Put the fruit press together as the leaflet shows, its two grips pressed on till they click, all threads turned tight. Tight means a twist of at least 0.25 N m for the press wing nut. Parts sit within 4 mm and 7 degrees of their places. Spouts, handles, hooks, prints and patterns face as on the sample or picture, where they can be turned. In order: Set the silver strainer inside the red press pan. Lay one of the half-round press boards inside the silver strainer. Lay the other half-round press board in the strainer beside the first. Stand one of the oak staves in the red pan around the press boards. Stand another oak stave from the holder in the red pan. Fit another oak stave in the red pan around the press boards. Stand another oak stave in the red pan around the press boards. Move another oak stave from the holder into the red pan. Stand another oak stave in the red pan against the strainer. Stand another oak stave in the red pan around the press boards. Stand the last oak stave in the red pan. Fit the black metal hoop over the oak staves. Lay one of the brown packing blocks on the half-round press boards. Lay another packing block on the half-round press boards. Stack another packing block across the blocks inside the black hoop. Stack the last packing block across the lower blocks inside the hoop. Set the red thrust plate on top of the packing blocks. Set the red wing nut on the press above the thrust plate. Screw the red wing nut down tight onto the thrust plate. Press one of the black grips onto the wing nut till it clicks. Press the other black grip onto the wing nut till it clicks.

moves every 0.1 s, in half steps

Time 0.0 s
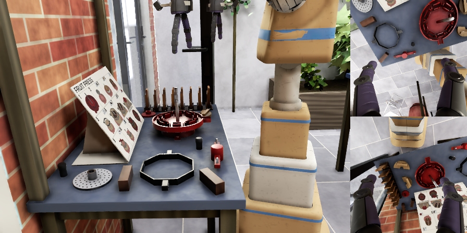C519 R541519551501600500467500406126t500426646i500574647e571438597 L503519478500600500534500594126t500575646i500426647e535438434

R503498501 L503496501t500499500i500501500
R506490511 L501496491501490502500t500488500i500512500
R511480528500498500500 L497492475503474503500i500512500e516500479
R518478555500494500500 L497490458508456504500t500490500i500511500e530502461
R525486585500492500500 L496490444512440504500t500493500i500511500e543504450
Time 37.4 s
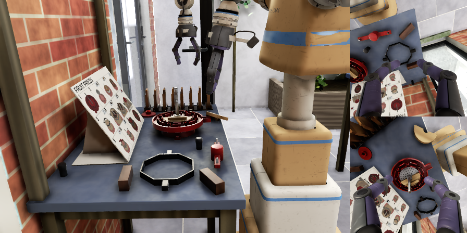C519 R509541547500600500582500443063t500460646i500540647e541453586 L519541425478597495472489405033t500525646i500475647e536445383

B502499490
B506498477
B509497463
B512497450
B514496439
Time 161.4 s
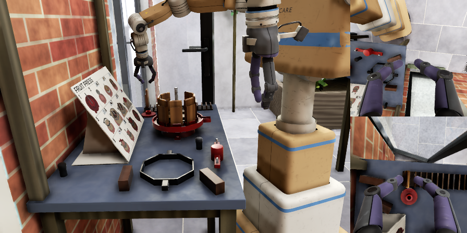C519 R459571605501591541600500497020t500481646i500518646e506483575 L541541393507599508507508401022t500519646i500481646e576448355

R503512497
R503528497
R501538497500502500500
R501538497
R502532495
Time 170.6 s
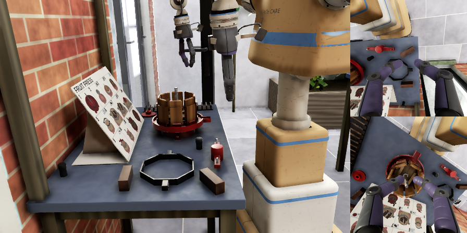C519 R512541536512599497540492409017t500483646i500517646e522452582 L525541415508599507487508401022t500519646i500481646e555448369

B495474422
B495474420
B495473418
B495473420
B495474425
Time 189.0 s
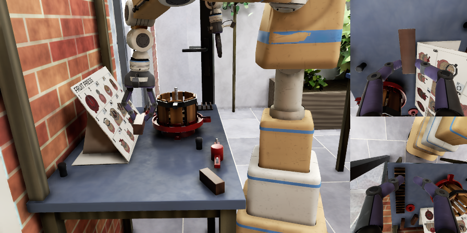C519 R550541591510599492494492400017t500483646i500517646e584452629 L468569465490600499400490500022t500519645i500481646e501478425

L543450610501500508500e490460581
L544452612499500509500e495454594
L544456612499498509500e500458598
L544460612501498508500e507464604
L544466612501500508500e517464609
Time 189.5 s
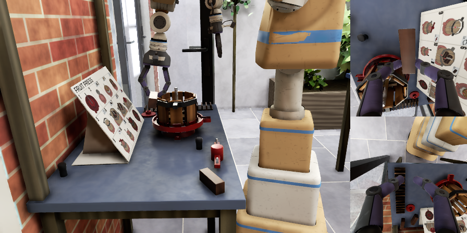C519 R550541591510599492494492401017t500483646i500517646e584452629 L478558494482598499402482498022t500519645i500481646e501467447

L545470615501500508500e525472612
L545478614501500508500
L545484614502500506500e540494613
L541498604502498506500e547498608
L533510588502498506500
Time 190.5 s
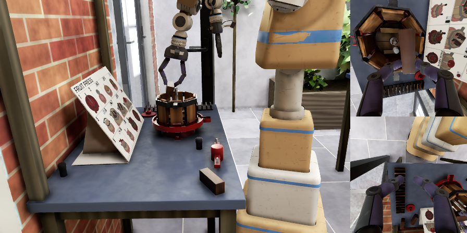C519 R550541591510599491494492401017t500483646i500517646e584452628 L491559531474597499403474498022t500519645i500481646e513467484

hold
hold
hold
L500498494
L499500492
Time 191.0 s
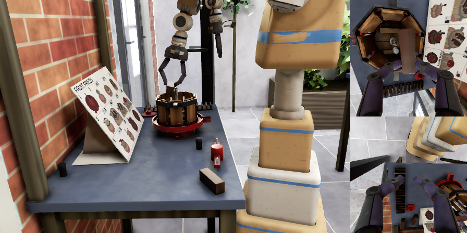C519 R550541591510599491494492401017t500483646i500517646e584452629 L491559531474597499403474498022t500519645i500481646e513467484

hold
hold
hold
L499508496497500499500
L497520497494500496500
L499532496495500498500
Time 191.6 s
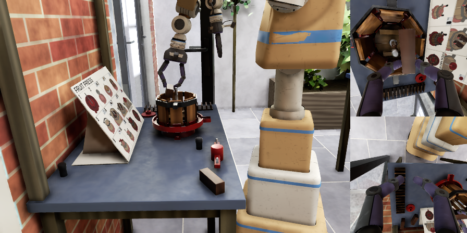C519 R550541591509599491494492401017t500483646i500517646e584452629 L490562531476597497403476498022t500519645i500481646e514469485

L500538496
L503542497
L502544495
L501546497
L501544497
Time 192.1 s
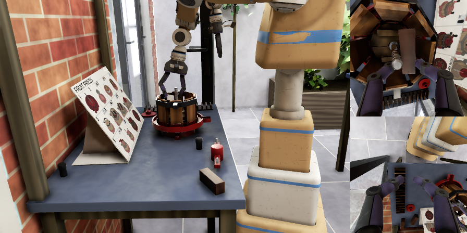C519 R550541591509599491494492401017t500483646i500517646e584452629 L490574531475597496403475498022t500519645i500481646e514477487

L501540497e500542506
L503532497
L503524497
L500516496
hold
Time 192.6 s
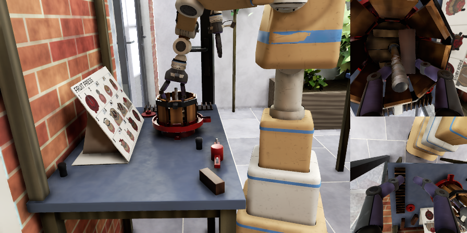C519 R550541591510599491494492401017t500483646i500517646e584452629 L490581531475597496403475498022t500520645i500481646e514484488

hold
hold
Lt500487496i500519493
L503496497t500496499i500507498
Lt500501500i500499500
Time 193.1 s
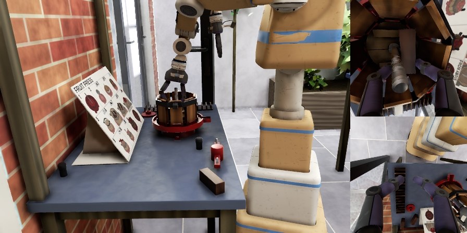C519 R550541591510599491494492401017t500483646i500517646e584452629 L490581531475597496403475498024t500521646i500481646e514484488

L501496497t500503500i500497500
L501494497i500497500
L501492497
L503490497
L503486497i500499500
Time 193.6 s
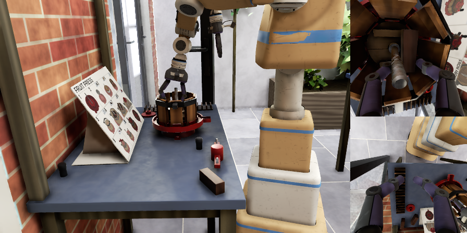C519 R550541591510599491494492401017t500483646i500517646e584452629 L490580531475597496403475499029t500523646i500477646e514484488

L503470497t500501500i500499500
L501450497i500498500
L501422497500498500500t500501500
L506402493501496497500t500505500i500495500
L519400470503490497500t500505500i500495500e489426464
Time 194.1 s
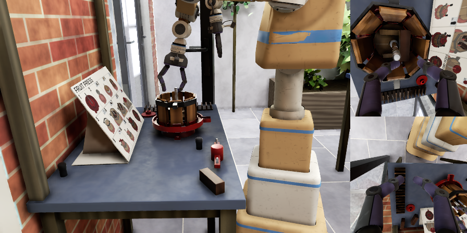C519 R550541591510599491494492401017t500483646i500517646e584452629 L491563530476597497403476496037t500527646i500474646e513474485

L528410438504486494500t500504500e485414442
L532442403504486492500e477422417
L529476378501488491500
L525500367501490491500
L523510368501490491500
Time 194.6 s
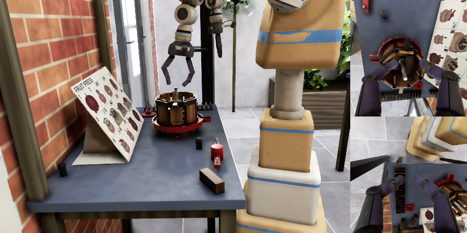C519 R550541591510599491494492401017t500483646i500517646e584452629 L498554504481598498403481486042t500529646i500471646e506459463

L523514368501490491500
L523516372501490491500e486508383
L524520371501490491500e492520377
L524524371500488489500
L521528375500488489500
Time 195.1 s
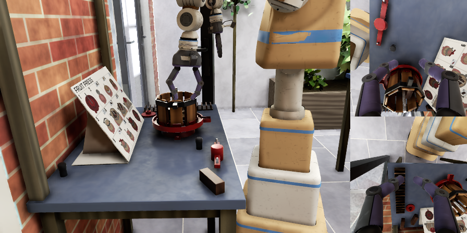C519 R550541591510599491494492401017t500483646i500517646e584452629 L503559472489599498403489476042t500529646i500471646e503462431

L520532377501488491500
L522538376501488491500
L523544378501488491500
L524550386501488491500
L529556389500488494500
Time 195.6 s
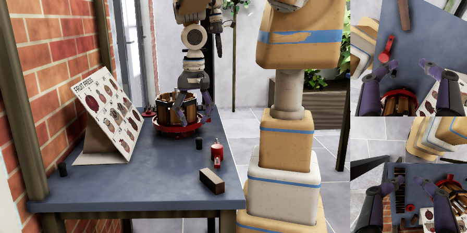C519 R550541591510599491494492401017t500483646i500517646e584452629 L509571442497600500406497466042t500529646i500471646e515475398

L535558393500490496500e585564406
Re498502501 L542558395500492496500e596562415
L543556405499492498500e593546435
L539550421500494500500
L528542449500496500500
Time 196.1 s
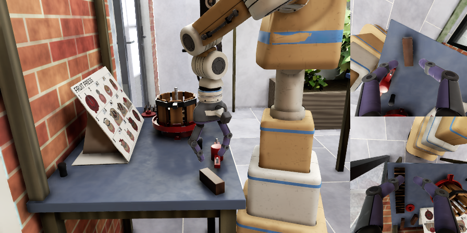C519 R550541591510599492494492401017t500483646i500517646e584453629 L518586418500600500408500460042t500529646i500471646e538487379

L517534470
L508518488
L505504496
hold
hold
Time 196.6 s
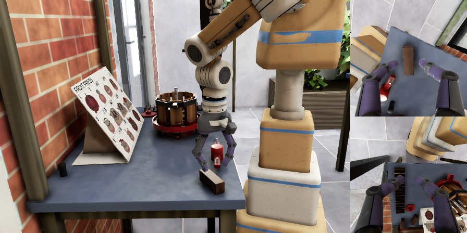C519 R550541591510599492494492400017t500483646i500517646e583453629 L519590415500600500409500460042t500529646i500471646e541488377

hold
hold
L501496504
L503496507
hold
hold
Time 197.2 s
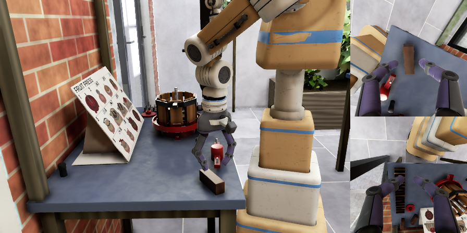C519 R550541591510599492494492400017t500483646i500517646e583453629 L519590416500600500409500460042t500529646i500471646e541488377

hold
L501514502
L501530502
L500538500
L502538499
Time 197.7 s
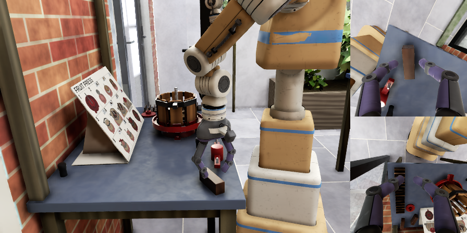C519 R550541591510599492494492400017t500483646i500517646e583453629 L519596416500600500409500460042t500529646i500471646e537489379

L503532501e483512513
L503524501t500494500i500506500e488514509
L503512501t500488500i500512500e497510503
L503504501t500489500i500512500
Lt500497499i500505499
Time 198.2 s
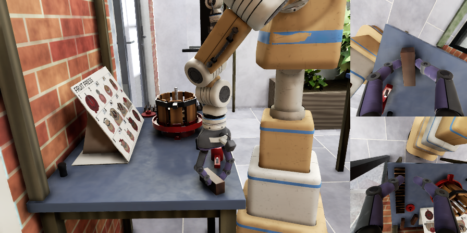C519 R550541591510599492494492400017t500483646i500517646e584453629 L519601416500600500409500460025t500521646i500479647e535491381

Lt500493497i500512496
Lt500486494i500521491
Lt500483493i500524490
L503492501
L501472504t500483494i500524490
L498446511
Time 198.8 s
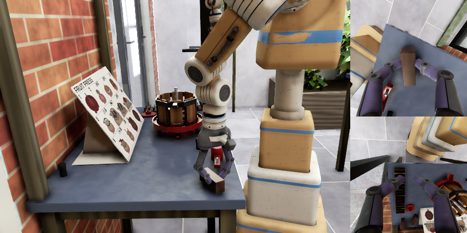C519 R550541591510599492494492400017t500483646i500517646e584453629 L519599416500600500409500460022t500519645i500481646e536491380

L489424538499504496500
L478414566500508494500
L470412586499510492500
L468416597499510492500
Re497502499 L470422603501512491500e407464582
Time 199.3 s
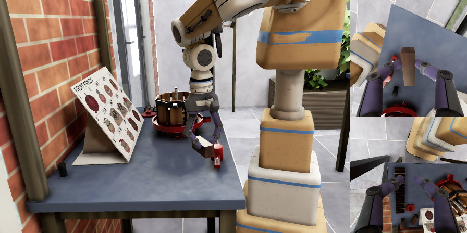C519 R550541591510599492494492400017t500483646i500517646e583453629 L513579432504600500406504465022t500519646i500481646e525487387

Re497502499 L475426605501512491500e413442592
L476428607501512491500e423426602
L479432610500514489500e434432608
L481438614502514489500e448448605
L485444619505514490500e460448611
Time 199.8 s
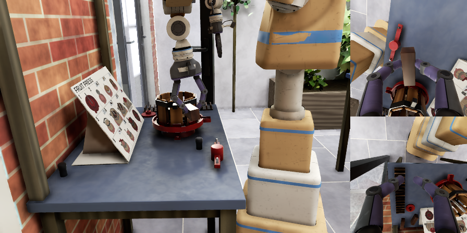C519 R550541591510599492494492400017t500483646i500517646e584453629 L507562460513599500404512476022t500519646i500481646e507472412

L487450620505516490500e471452616
L490458621503516490500e477468620
L494466626505516492500e484484623
L496476627505516492500e492494621
L497488629505516492500e501502628
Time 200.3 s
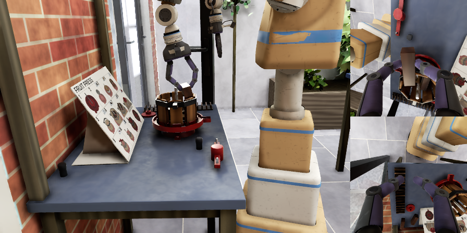C519 R550541591510599492494492400017t500483646i500517646e584453629 L504553491521598500403521490022t500519646i500481646e501464442

L498500627505514492500e511512632
L493514614504510494500e518520623
L490524593502504495500
L488528564503500497500
L490528536
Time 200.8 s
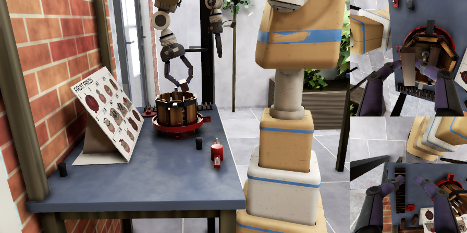C519 R550541591510599491494492401017t500483646i500517646e584453629 L502557519528596500404528498022t500519646i500481646e506469472

L495516510
hold
L500498496
hold
hold
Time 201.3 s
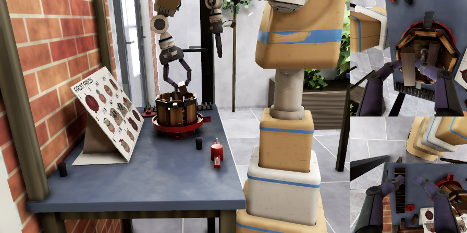C519 R550541591509599491494492401017t500483646i500517646e584453629 L501559521528596501404528498022t500519646i500481646e506471474

hold
hold
L504498494
L503498490
L503498490
hold
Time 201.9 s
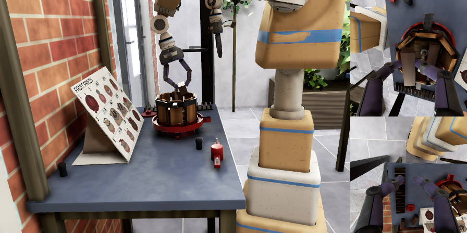C519 R550541591510599491494492401017t500483646i500517646e584453629 L501559520527596501404527498022t500519646i500481646e506471473

L503498497
hold
L503500497
L501510497502498499500
L502526499506498498500
L502540499
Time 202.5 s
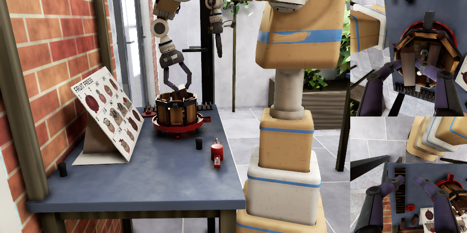C519 R550541591510599491494492401017t500483646i500517646e584453629 L501563520528596503404528498022t500519646i500481646e505473472

L501548497
L503552497
L503554497
L503548497
L503546497
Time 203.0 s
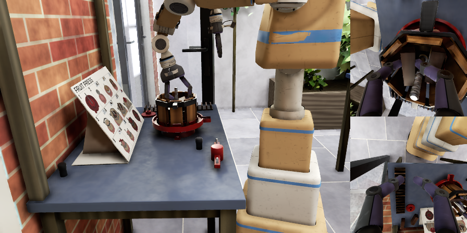C519 R550541591510599491494492401017t500483646i500517646e584453629 L501577520529596503404529498022t500519646i500481646e505482474

L500534496
L501524497
L503512497
L503502497
hold
hold
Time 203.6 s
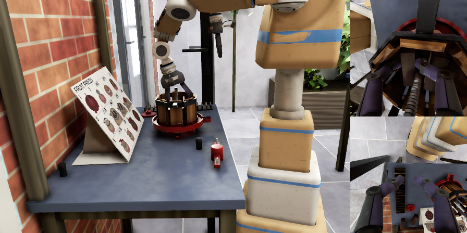C519 R550541591509599491494492401017t500483646i500517646e584453629 L501581520528596503404528498022t500519646i500481646e506486475

Lt500491497i500514496
L503496497t500499500i500502500
Lt500502500i500498500
Lt500504500i500497500
L500494496i500498499
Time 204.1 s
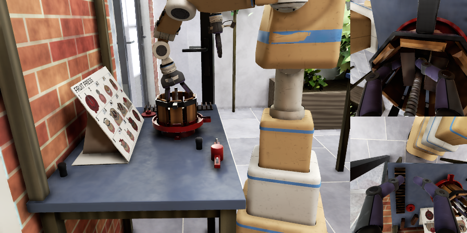C519 R550541591510599491494492401017t500483646i500517646e584453629 L501581520528596503404528498028t500522646i500477647e506486475

L500492496
L503488497
L503486497
L503476497
L503466497t500501500
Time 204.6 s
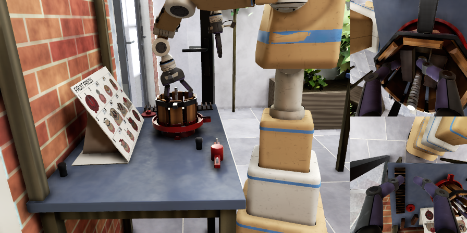C519 R550541591510599491494492401017t500483646i500517646e584453629 L501578520528596503404528498030t500523646i500477646e505484474

L503452497
L503446497t500501500
L503452497i500499500
L503466497
L501482497
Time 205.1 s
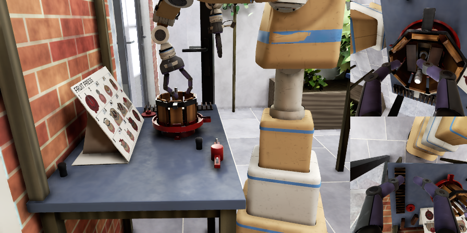C519 R550541591510599491494492401017t500483646i500517646e584453629 L501567520528596503404528498032t500524646i500476646e505477472

L501492497
hold
hold
L524492495498502507500t500501500
L542488493497506516500
L555486492498510522500
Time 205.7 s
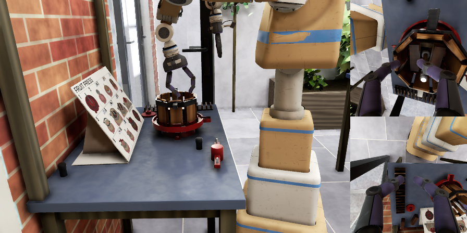C519 R550541591510599491494492401017t500483646i500517646e584453629 L505566520524597502403524499033t500525646i500476646e504475470

L557492492498512524500
L547510493499508520500e506492511
L535528496499506513500
L519540495
L511542496
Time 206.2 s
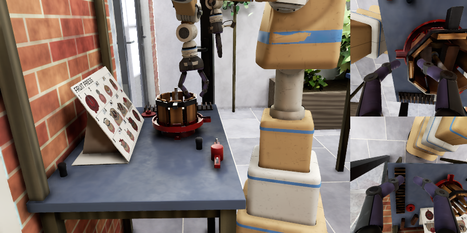C519 R550541591510599491494492401017t500483646i500517646e584453629 L514571519509600499401509505033t500525646i500476646e505475472

L505538496500500500500
L505534496
L505528496
L504522499
L499512498
